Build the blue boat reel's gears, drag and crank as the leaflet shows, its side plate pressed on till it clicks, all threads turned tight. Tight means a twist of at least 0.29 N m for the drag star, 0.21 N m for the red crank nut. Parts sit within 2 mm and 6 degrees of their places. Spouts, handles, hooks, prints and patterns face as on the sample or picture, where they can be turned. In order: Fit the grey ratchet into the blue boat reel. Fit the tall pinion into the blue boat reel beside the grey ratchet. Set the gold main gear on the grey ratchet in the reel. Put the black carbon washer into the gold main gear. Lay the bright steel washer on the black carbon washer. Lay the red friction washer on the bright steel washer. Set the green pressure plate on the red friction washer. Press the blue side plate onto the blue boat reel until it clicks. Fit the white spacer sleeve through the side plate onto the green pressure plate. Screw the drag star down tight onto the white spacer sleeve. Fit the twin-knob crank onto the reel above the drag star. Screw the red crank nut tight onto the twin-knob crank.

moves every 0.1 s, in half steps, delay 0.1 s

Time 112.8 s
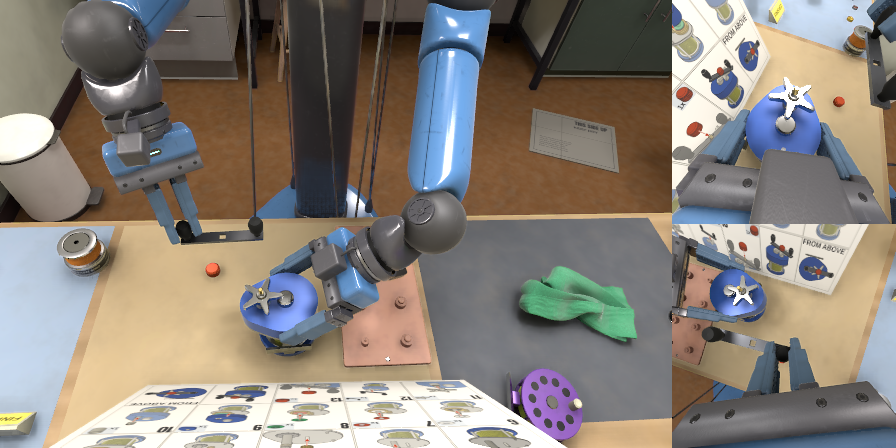C552 R460613326522590462414500449017e441564429 L486633316423562483479500598085e543560396

R560502423
R544508446
R525512469
R510508486
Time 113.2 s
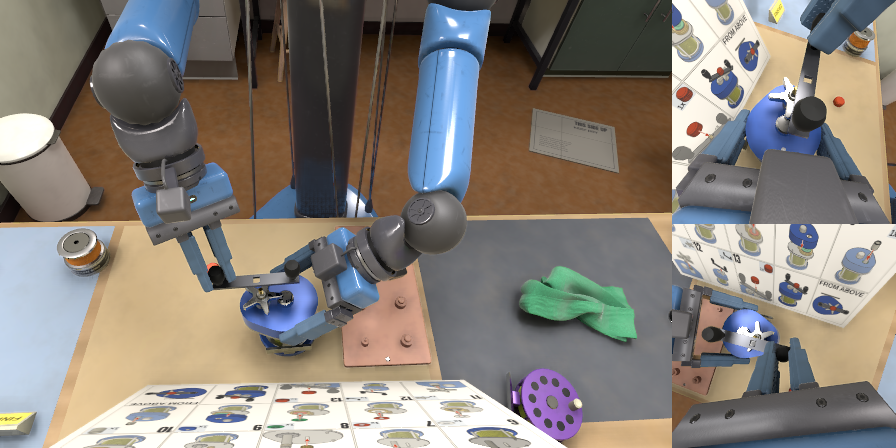C552 R470615314523590462414500449017e444562415 L486633316423562483479500598085e543560396

hold
hold
hold
R497510502
R497518502
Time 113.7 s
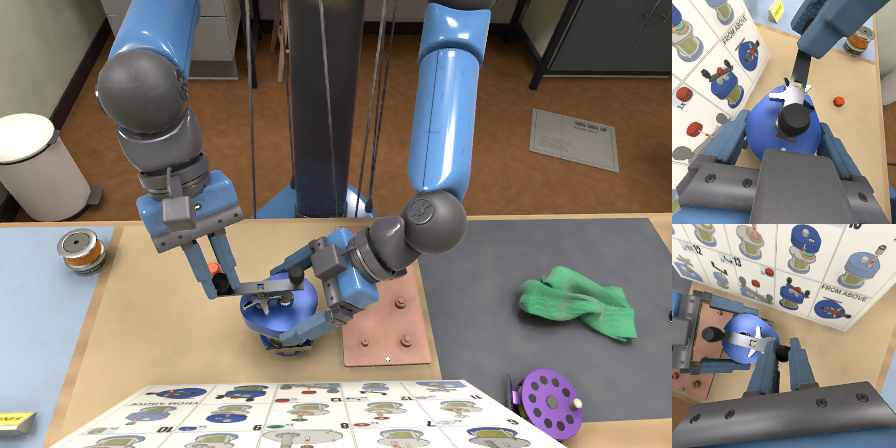C552 R470616313523590462414500449017e444562415 L486633316423562483479500598085e543560396

R499518503
R500514500498500501510
hold
R500502500
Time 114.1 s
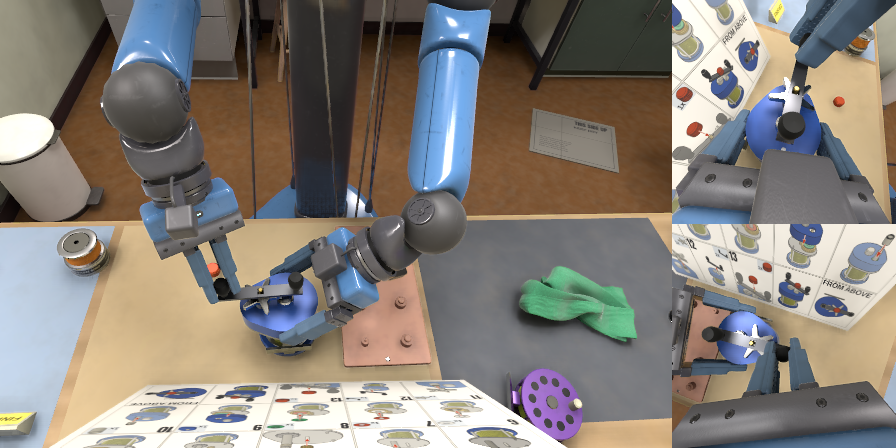C552 R470619313522589461414500449017e444562415 L486633316423562483479500598085e543560396

hold
hold
R500500500
hold
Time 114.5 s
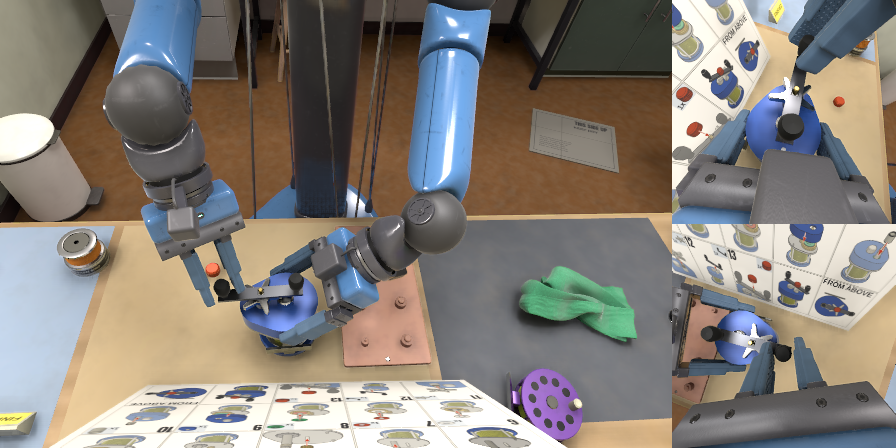C552 R470620314522590461414499449027e444562415 L486633316423562483479500598085e543560396

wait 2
R500482500500498500500
R498466504500490504509
R493462514498462518500
R487464525496432534500
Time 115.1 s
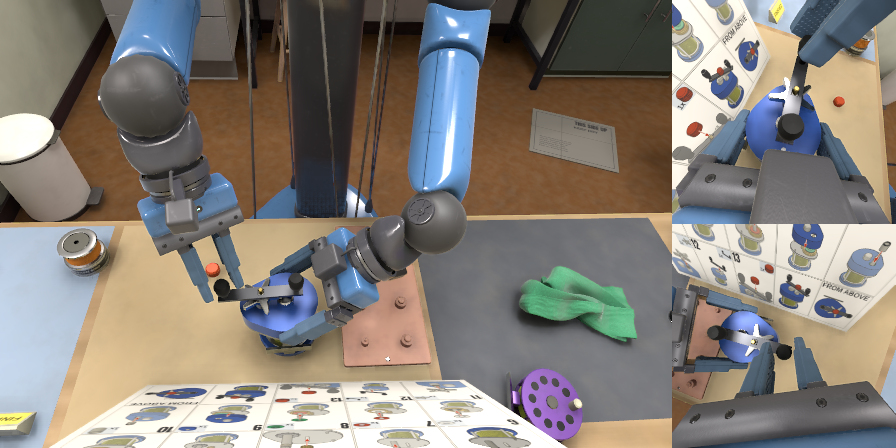C552 R469614315522591463422494438027e444562416 L486633316423562483479500598085e543560396

R483474532496416538500
R482484535499410539500
R482492535501408538500
R482496535503406534500
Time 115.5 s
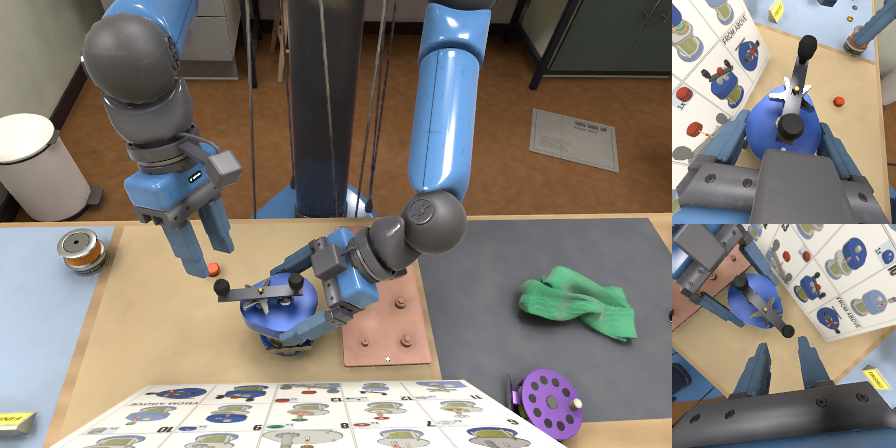C552 R466610321516595472472478407036e444562416 L486633316423562483479500598085e543560396

R481502536503406531500
R481504536504404528500
R481510536506402525500
R482518535507402522500
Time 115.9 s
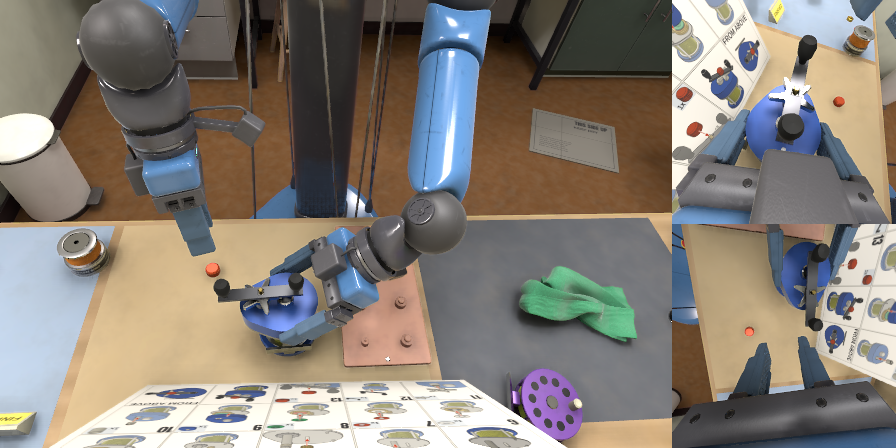C552 R461610329509598484545482413036e443563417 L486633316423562483479500598085e543560396

R482534535507402519500
R484552534511404517500
R483574530510416512500
R487590525508430509500
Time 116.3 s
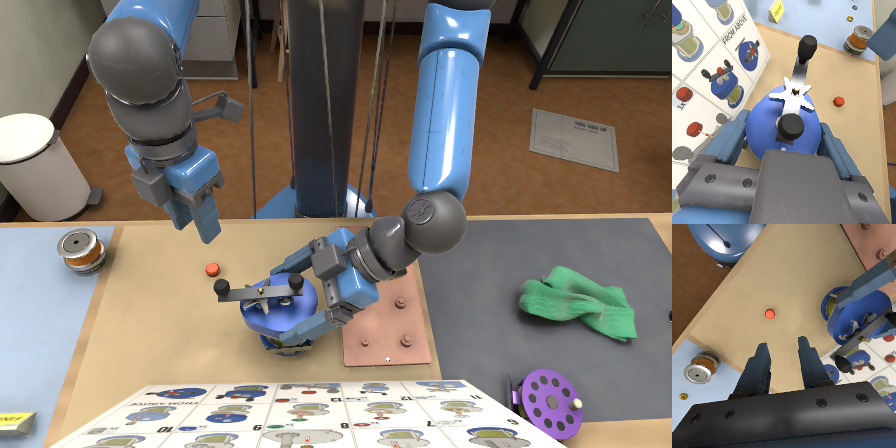C552 R458620337503600496593496465036e443563419 L486633316423562483479500598085e543560396

R492598517506452506500
R497594509502472503500
R498570504501488502500
R499544503
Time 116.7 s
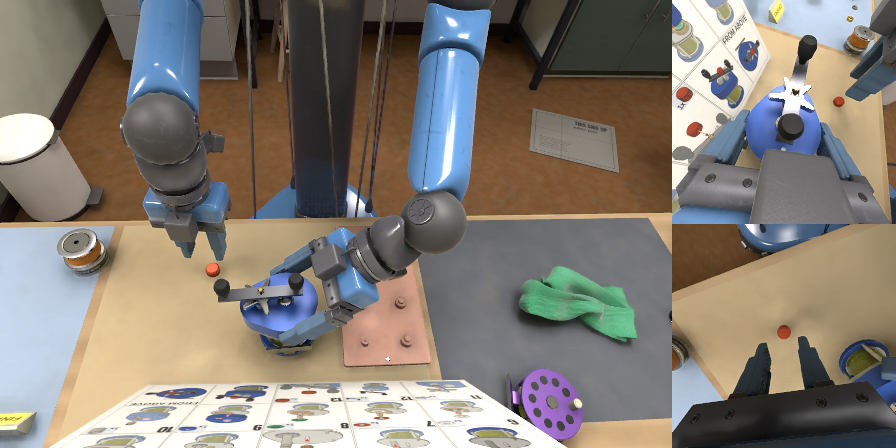C552 R456642340500600500600500496036e444562416 L486633316423562483479500598085e543560396

R500522500
R500506500
hold
hold
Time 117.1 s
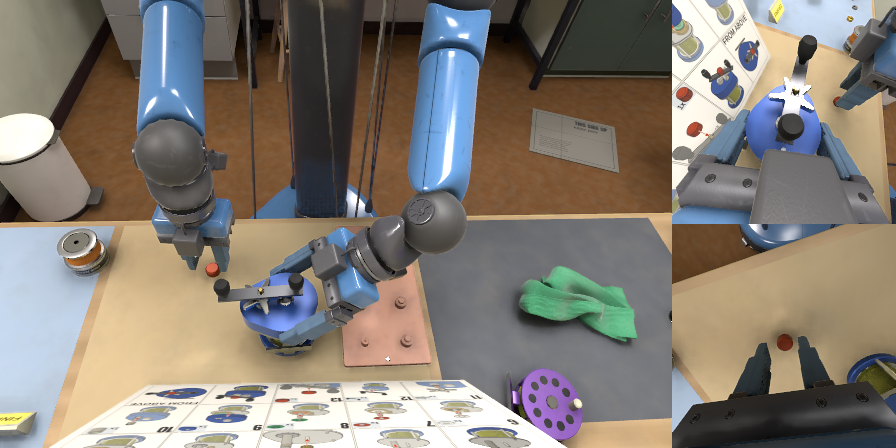C552 R456645340500600500600500496036e444562416 L486633316423562483479500598085e543560396

R500508500
R502518499
R502522499
R503520501
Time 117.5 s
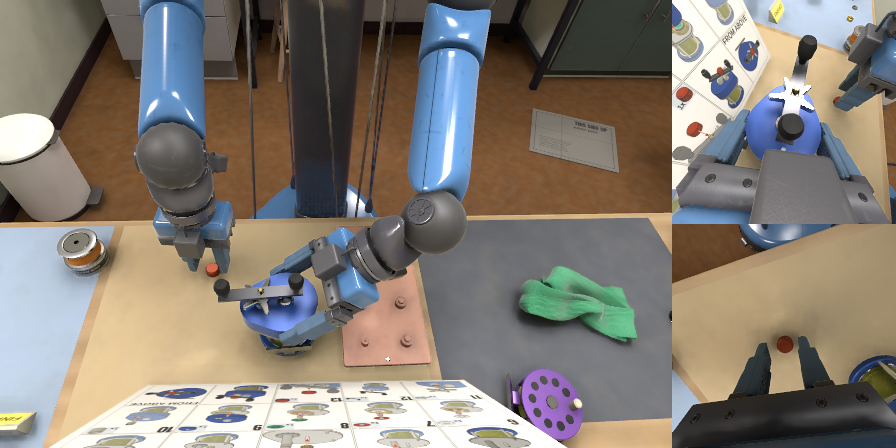C552 R456647340500600500600500496036e444562414 L486633316423562483479500598085e543560396

R501512502
hold
hold
R500500500500500500475
hold
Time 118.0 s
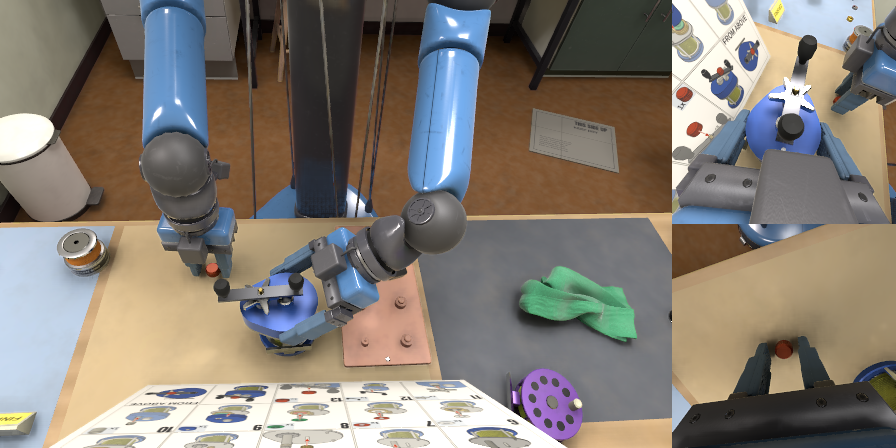C552 R456650340500600500600500496036e444562414 L486633316423562483479500598085e543560396

hold
hold
hold
hold
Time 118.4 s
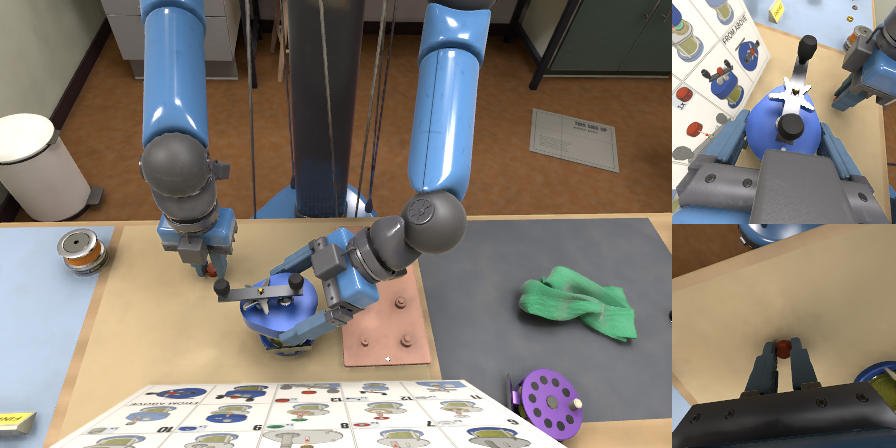C552 R456650340500600500600500496020e444562414 L486633316423562483479500598085e543560396

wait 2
R500484500
R500466500500498500500
R502438499500492500500
R504416495500486500500
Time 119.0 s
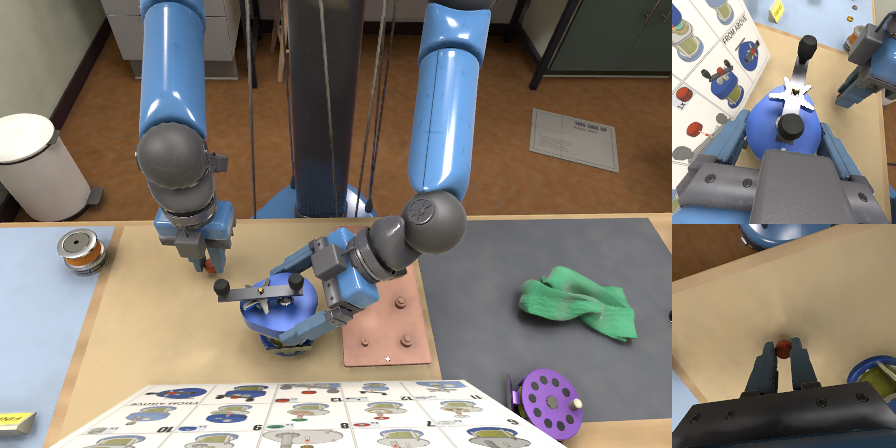C552 R456642340500600500600500498020e444562416 L486633316423562483479500598085e543560396

R507404493500474500500
R512404490502458499500
R517408482502436499500
R523416476500418500500
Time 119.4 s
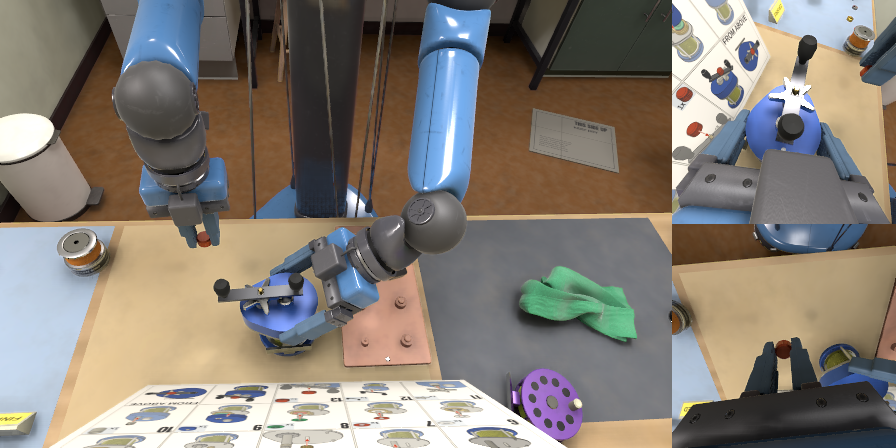C552 R459621338500600500596500530020e444562416 L486633316423562483479500598085e543560396

R524436475501410502500
R524454475501406502500
R524470475500404500500
R524480475500404500500
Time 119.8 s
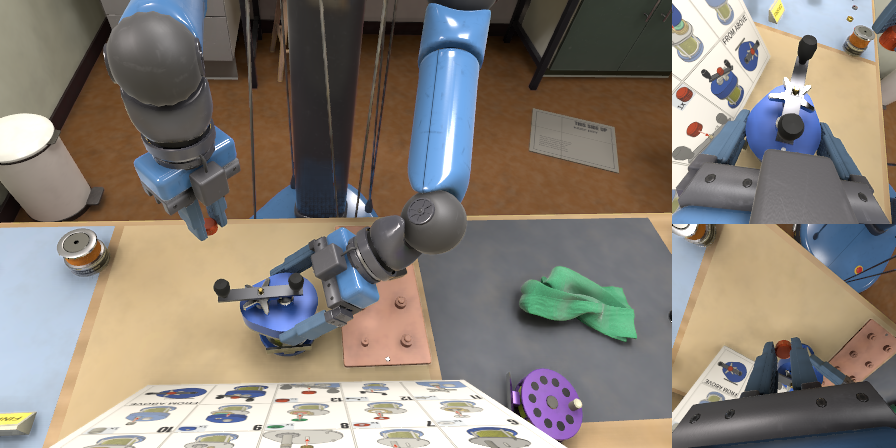C552 R464610332500600500554500584020e446560410 L486633316423562483479500598085e543560396

R526490474500404500500
R525496477500404500500
R524498475500404500500
R524500475500404500500
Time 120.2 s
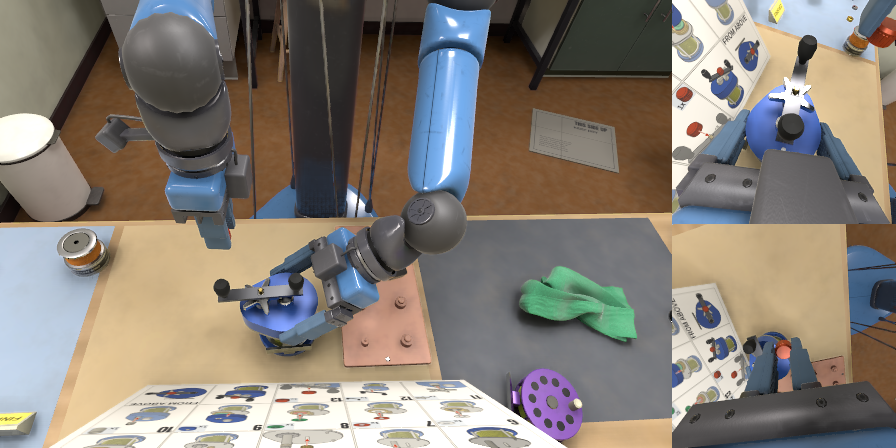C552 R470609327500600500484500599020e449558403 L486633316423562483479500598085e543560396

R524500475500404500500
R526500474499404498500
R524500475499404498500
R525500477500404500500
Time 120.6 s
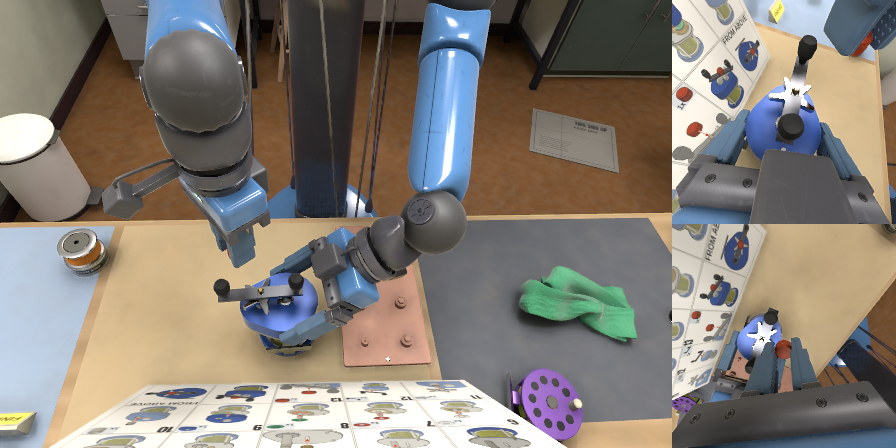C552 R476609320500600500417500555020e452555398 L486633316423562483479500598085e543560396

R525502477500406500500
R524504478500414500500
R515506483500438500500
R508508490500464500500
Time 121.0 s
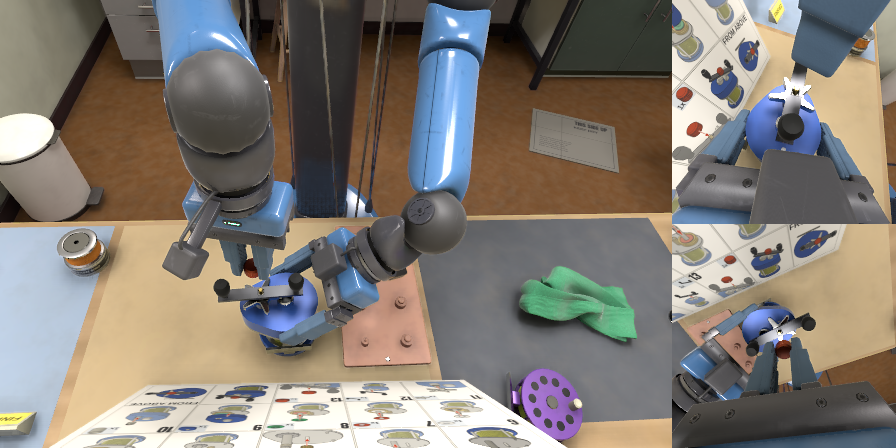C552 R480610316500600500400500504020e455552392 L486633316423562483479500598085e543560396

R503508498500484500500
hold
hold
hold
R499510498
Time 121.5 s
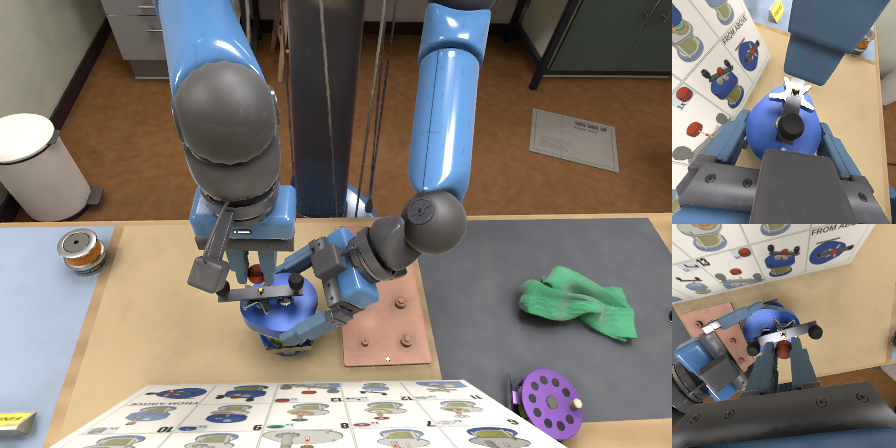C552 R480611316500600500400500499020e455551392 L486633316423562483479500598085e543560396

R501524497
R502534499500498500500
R502534499
R500526500
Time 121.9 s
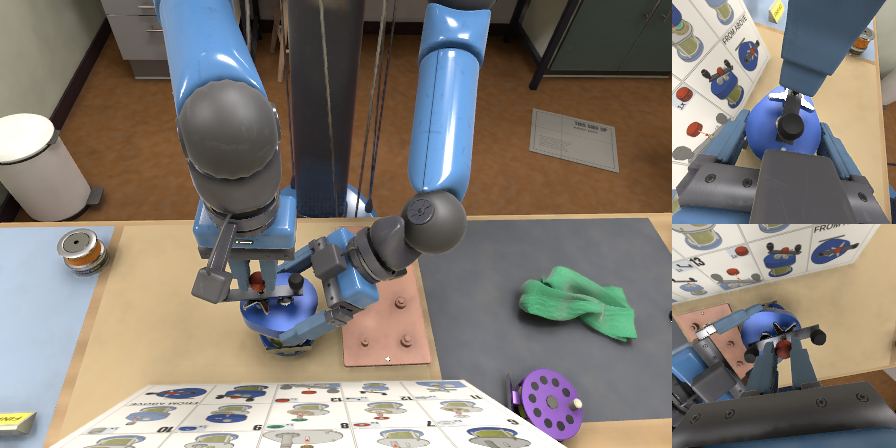C552 R480617316500600500400500498020e456551391 L486633316423562483479500598085e543560396

R500518500499508498500
R500510500499550498500
R500506500500592500500
R500506500500612500500
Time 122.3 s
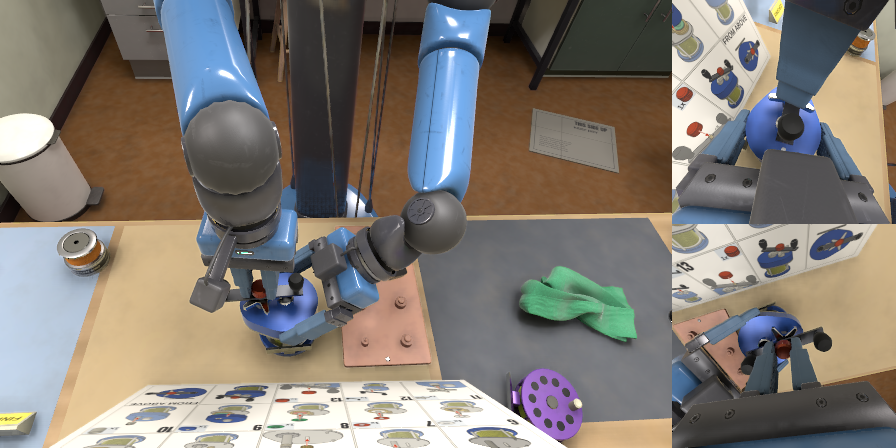C552 R480620316500600500403500524020e455551391 L486633316423562483479500598085e543560396

R500506500500616500500
R500506500500616500500
R500506500500616500500
R499506498500616500500
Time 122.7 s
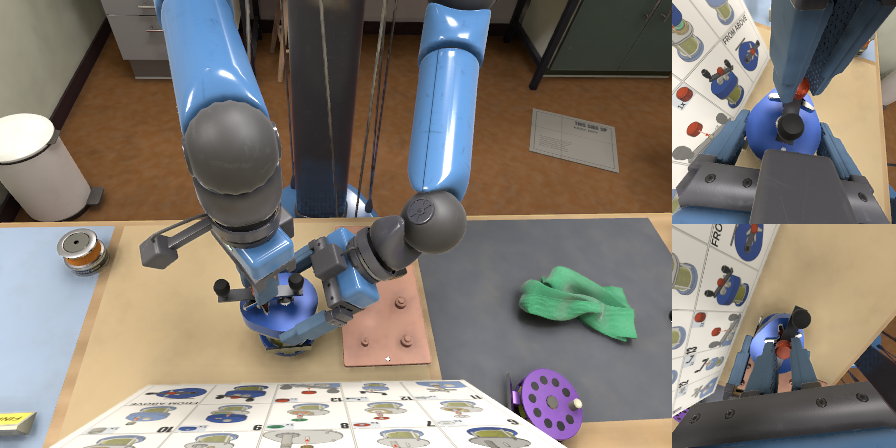C552 R480620316500600500454500589020e455551391 L486633316423562483478500598085e543560396

R499506498500616500500
R499506498500616500500
R499506498500616500500
R499506498500618500500
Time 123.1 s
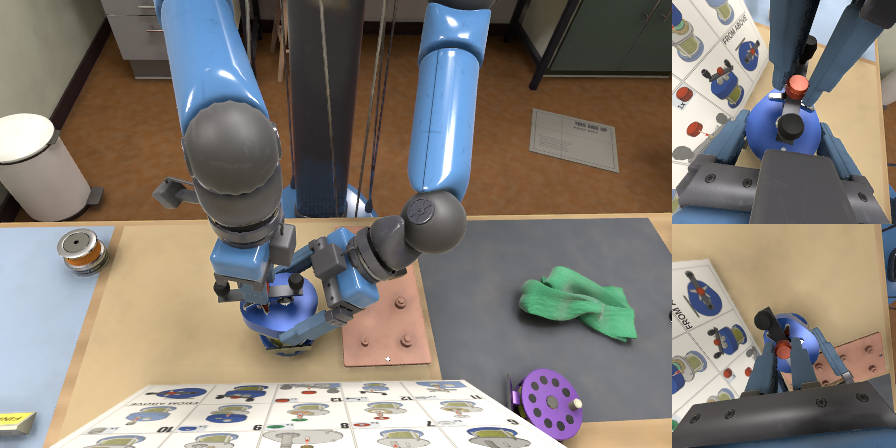C552 R480620316500600500538500592020e455551391 L486633316423562483478500598085e543560396

R499506498500618500500
R499506498500616500500
R499506498500616500500
R499506498498616501500
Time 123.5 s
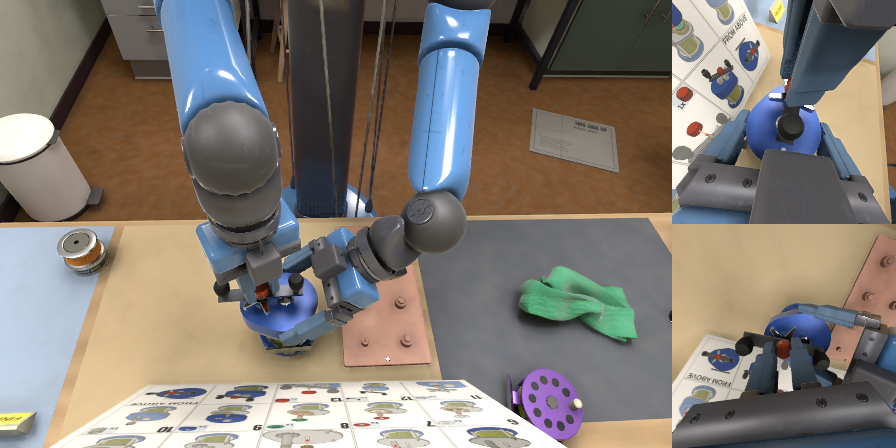C552 R480620316500600500595500530020e455551391 L486633316423562483478500598085e543560396

R499506498498616501500
R499506498500618500500
R498506501500618500500
R498506501500616500500
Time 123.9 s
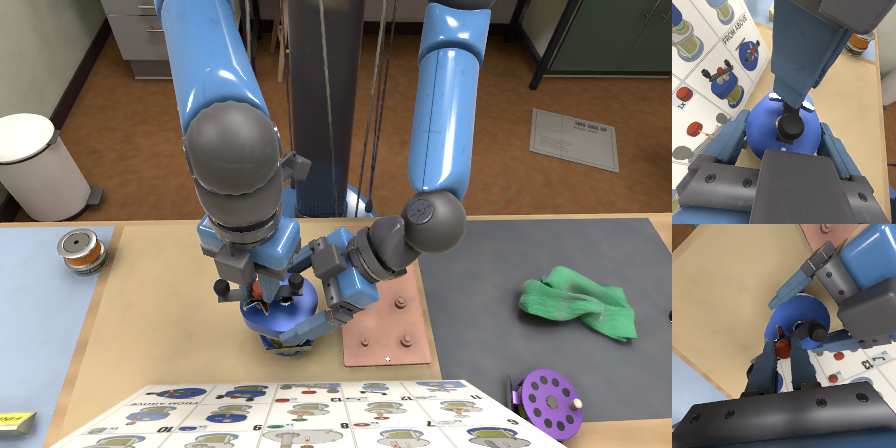C552 R480620316500600500584500446020e455551391 L486633316423562483478500598085e543560396

R498506501500616500500
R500506500500616500500
R500506500500616500500
R500506500498616501500
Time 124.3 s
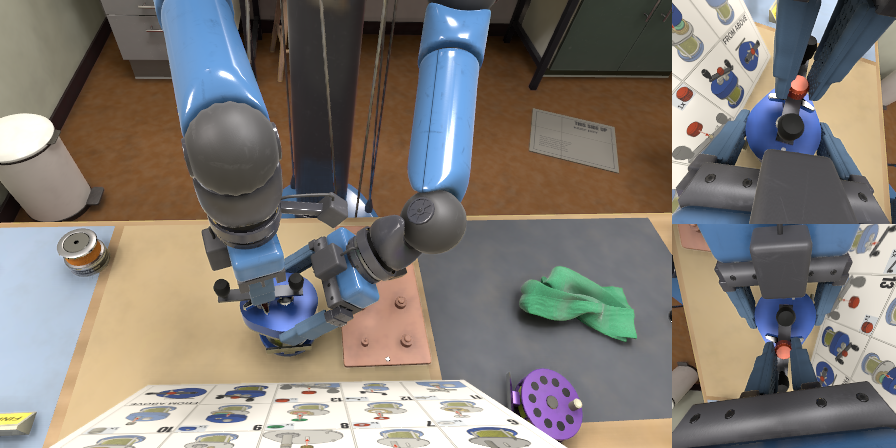C552 R481620316500600500514500401020e455551391 L486633316423562483478500598085e543560396

R500506500498616501500
R500506500500618500500
R500506500500610500500
R500506500500568500500
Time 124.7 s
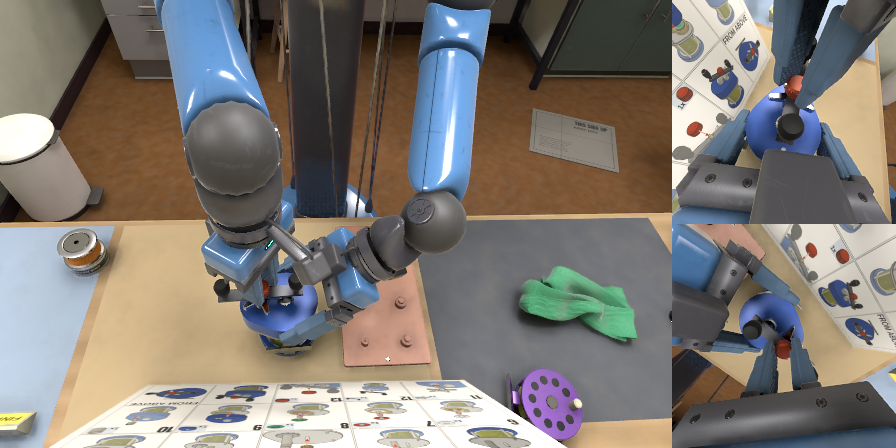C552 R481620316500600500427500432020e456551391 L486633316423562483478500598085e543560396

R500506500500524500500
hold
hold
R500502500500502500510
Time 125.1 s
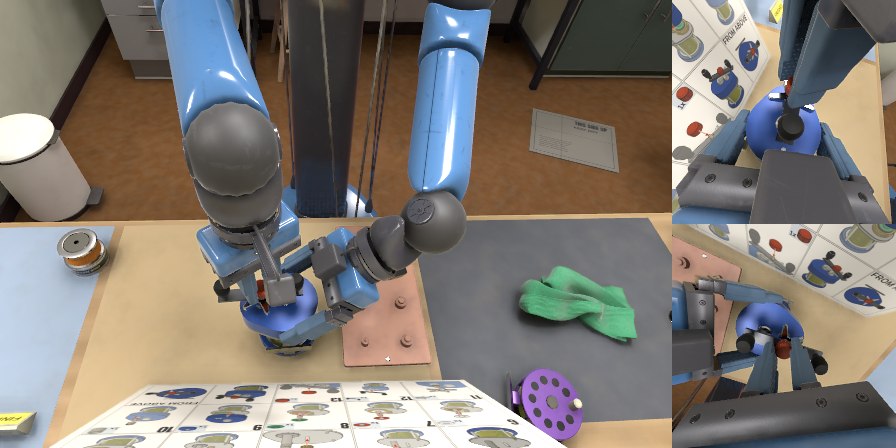C552 R481620316500600500420500440020e456551391 L486633316423562483478500598085e543560396

R500500500500494500506
R500500500500452500500
R500500500500408500500
R500500500500388500500
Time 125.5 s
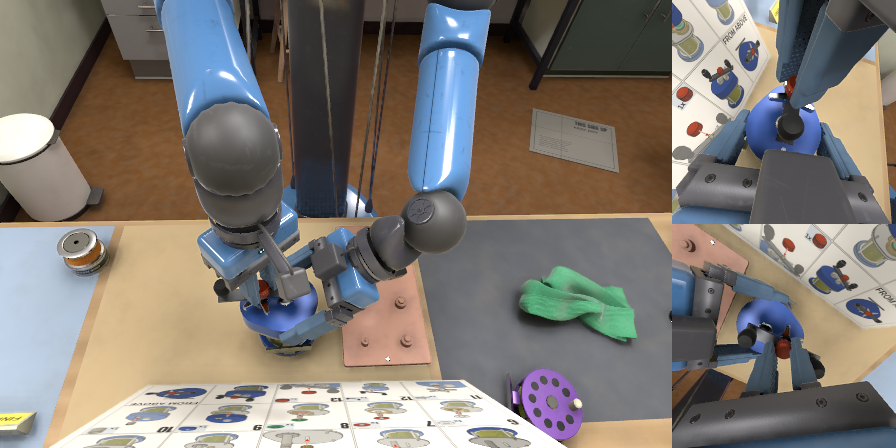C552 R481620316500600500445500416026e456551391 L486633316423562483478500598085e543560396

R500498500500386500500
R498498501500386500500
R498500501502384499500
R500500500502384499500
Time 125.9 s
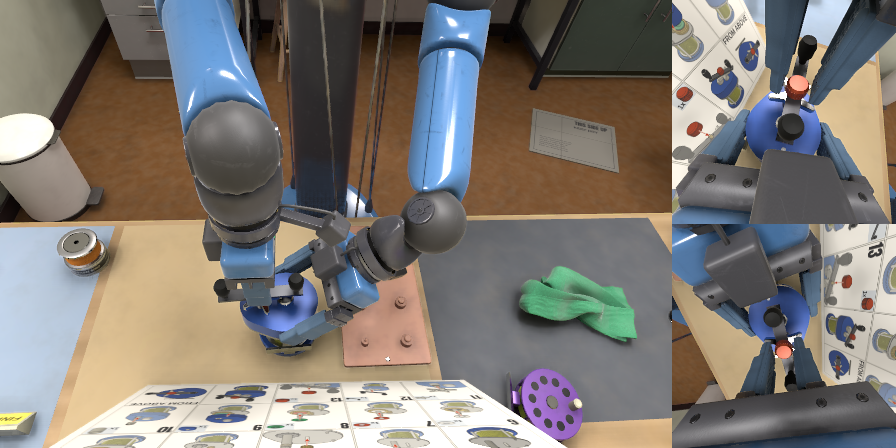C552 R480620316500600500529500404026e455551391 L486633316423562483478500598085e543560396

R502498499500386500500
R500500500500386500500
R500500500500384500500
R500500500500384500500
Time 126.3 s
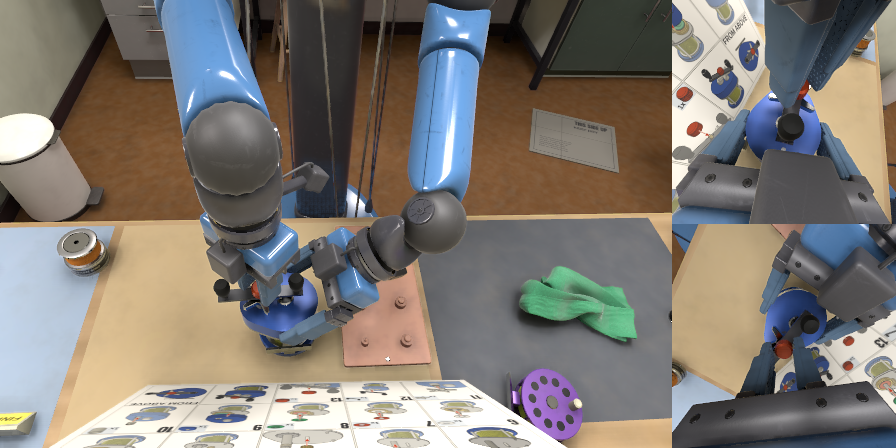C552 R480620316500600500596500470026e455551391 L486633316423562483478500598085e543560396

R500500500500386500500
R500500500500386500500
R500500500500386500500
R500498500500386500500
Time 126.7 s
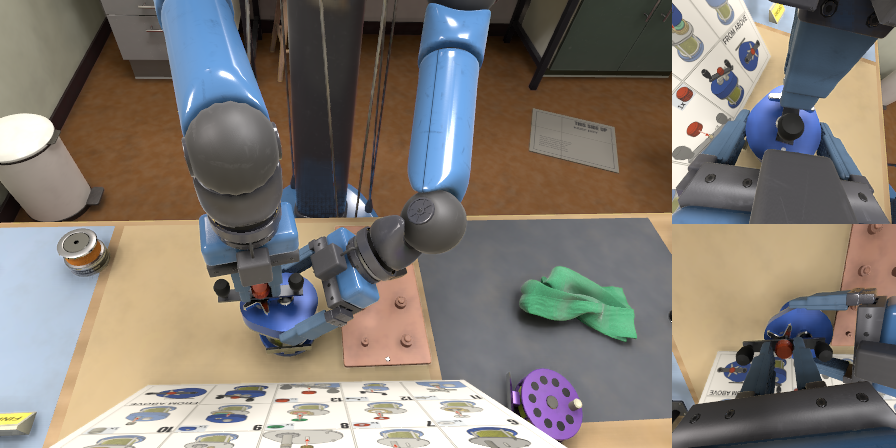C552 R480620316500600500590500544026e455551391 L486633316423562483478500598085e543560396

R500498500500384500500
R500500500501384502500
R498500501501386502500
R500500500500386500500
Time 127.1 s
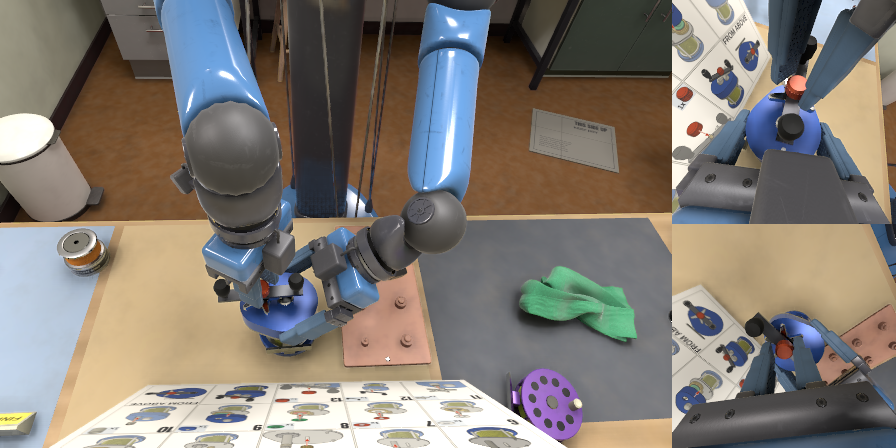C552 R480620316500600500524500597026e455551391 L486633316423562483478500598085e543560396

R500500500502386499500
R500500500500386500500
R500500500500384500500
R499500503500384500500
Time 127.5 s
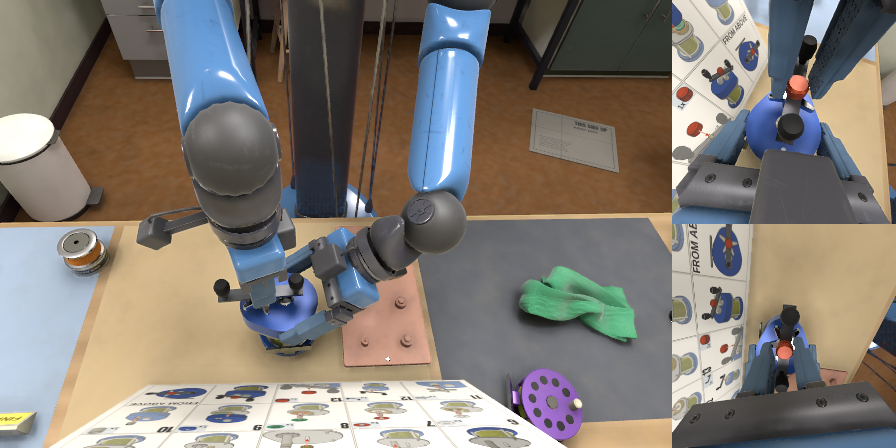C552 R480620316500600500441500581026e455551391 L486633316423562483479500598085e543560396

R500498500500386500500
R500500500500386500500
R500500500500392500485
R500500500500434500500
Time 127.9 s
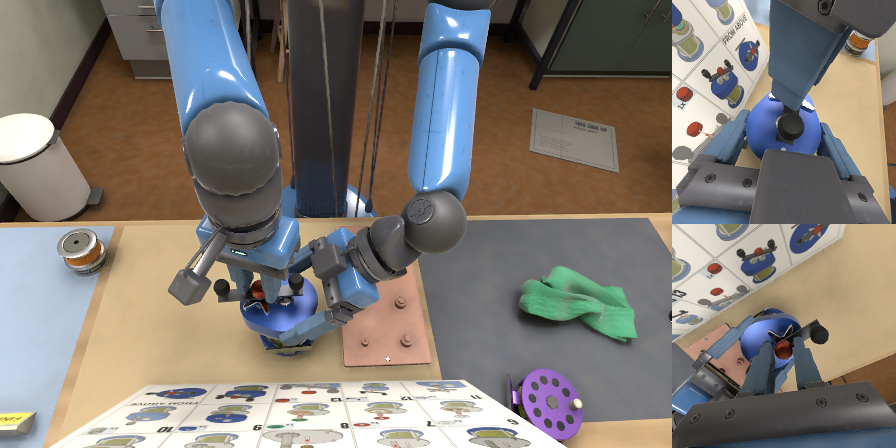C552 R480620316500600500400500510026e455551391 L486633316423562483479500598085e543560396

R500498500500476500500
hold
R500500500
hold
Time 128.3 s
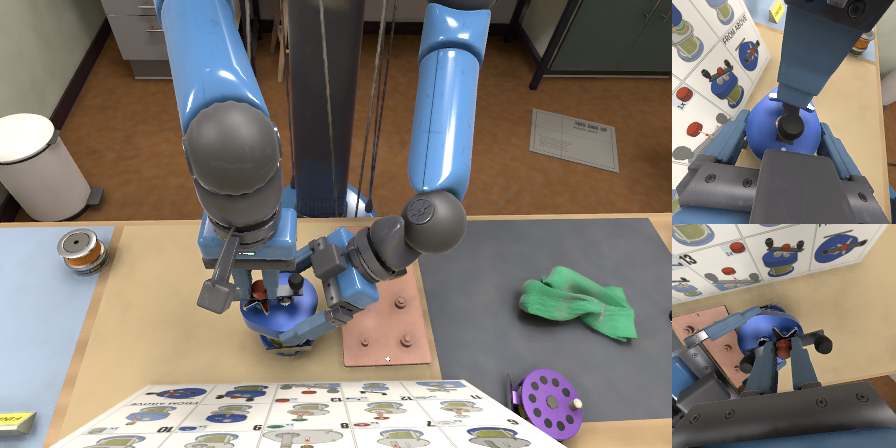C552 R480620316500600500400500499020e455551391 L486633316423562483479500598085e543560396

R500500500500510500500
R500500500500550500500
R500500500500592500500
R500500500500610500500
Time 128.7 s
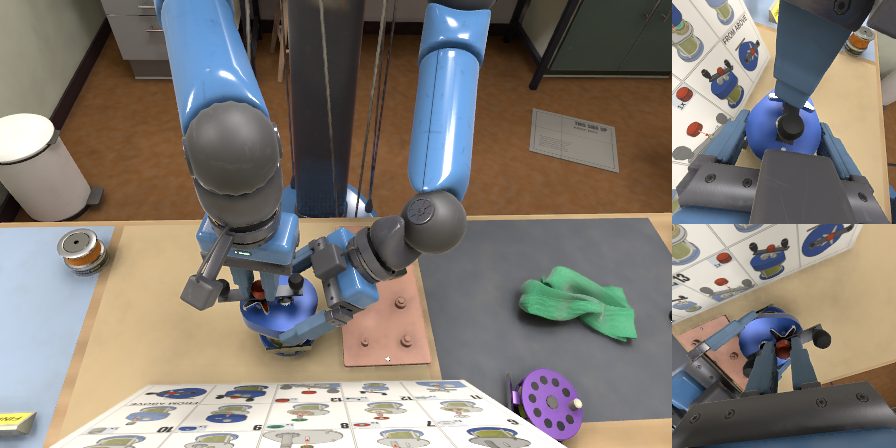C552 R480620316500600500406500535020e455551391 L486633316423562483479500598085e543560396

R500500500500614500500
R500500500500614500500
R500500500500616500500
R500500500500616500500
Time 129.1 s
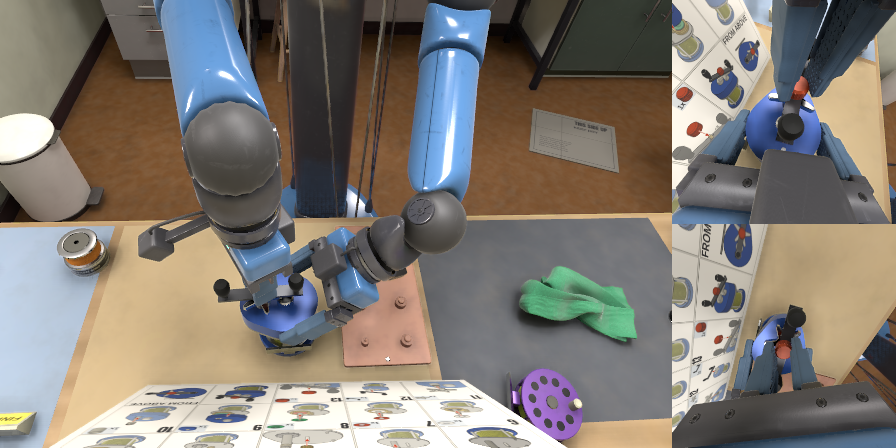C552 R480620316500600500466500594020e455551391 L486633316423562483479500598085e543560396

R500500500500614500500
R500500500500614500500
R500500500498616501500
R500500500498616501500
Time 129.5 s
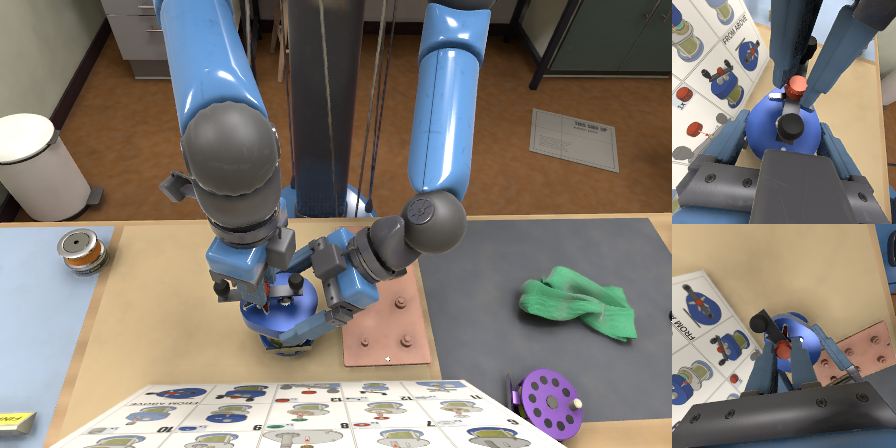C552 R480620316500600500550500587020e455551391 L486633316423562483479500598085e543560396

R500500500500616500500
R499500498500614500500
R499500498500614500500
R499500498498616501500
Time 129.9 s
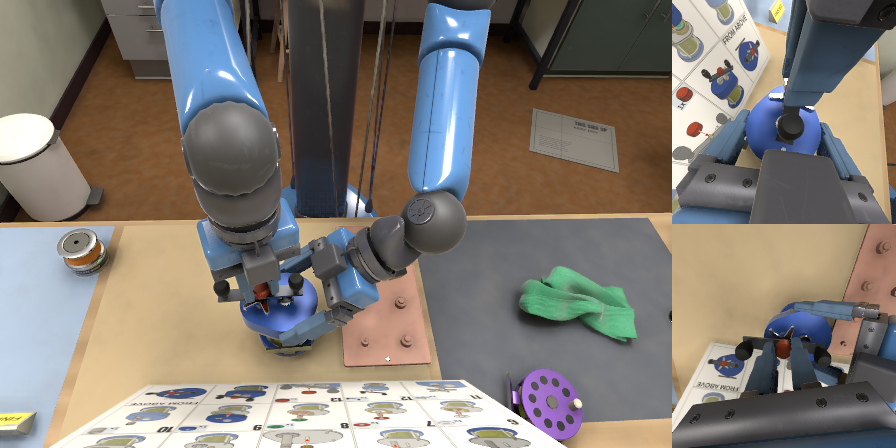C552 R480620316500600500598500518020e455551391 L486633316423562483479500598085e543560396

R499500498498616501500
R499500498500616500500
R499500498500616500500
R499500498500614500500
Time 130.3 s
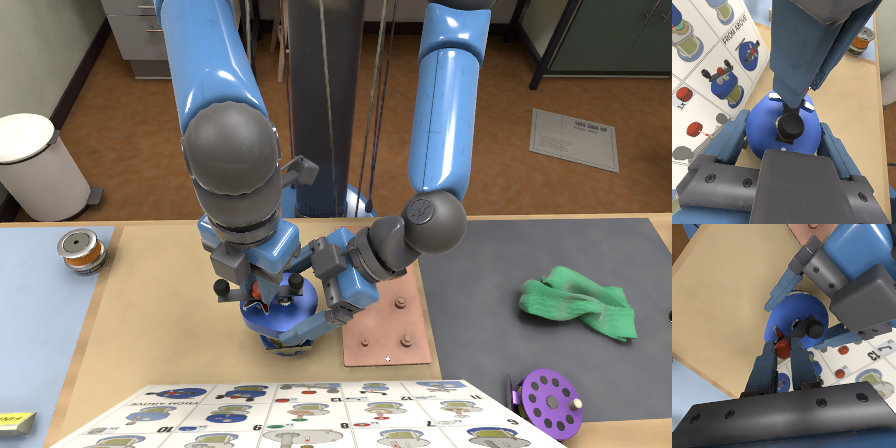C552 R481620316500600500577500436020e455551391 L486633316423562483479500598085e543560396

R499500498501614502500
R499500498501616502500
R500500500498616501500
R498500501498614501500
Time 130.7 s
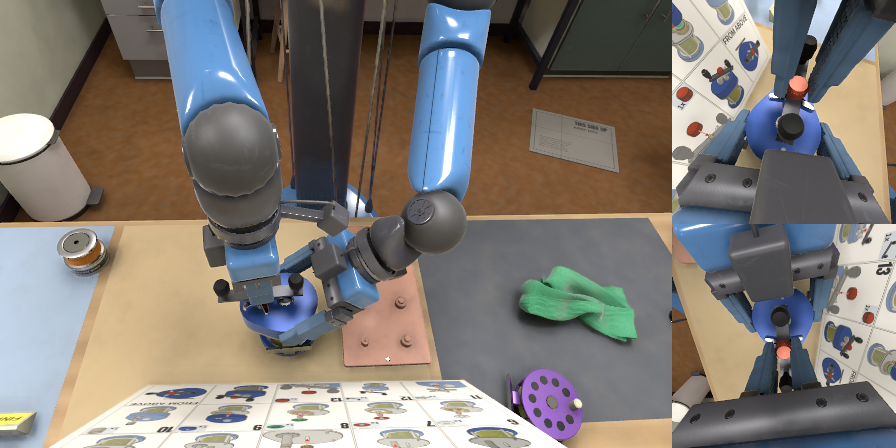C552 R481620316500600500501500400020e455551391 L486633316423562483479500598085e543560396

R497500499500614500500
R499500498500616500500
R500500500500608500500
R500500500500568500500
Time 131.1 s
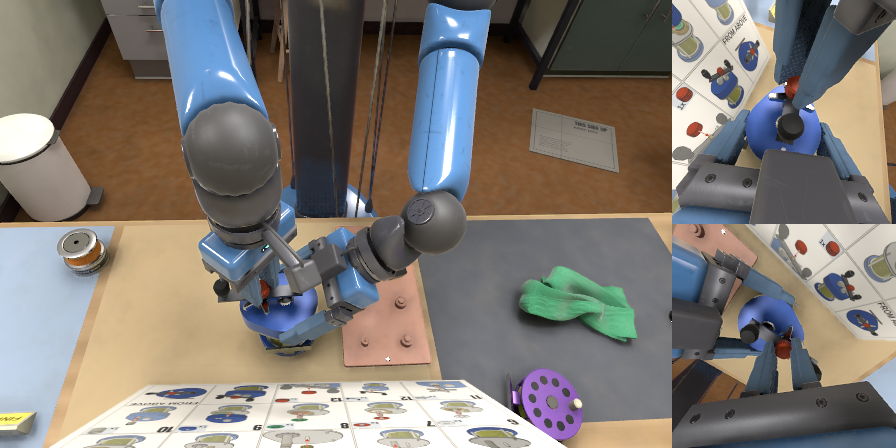C552 R481620316500600500422500438020e455551391 L486633316423562483479500598085e543560396

hold
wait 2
R498500501500500500510
R498500501500500500506
hold
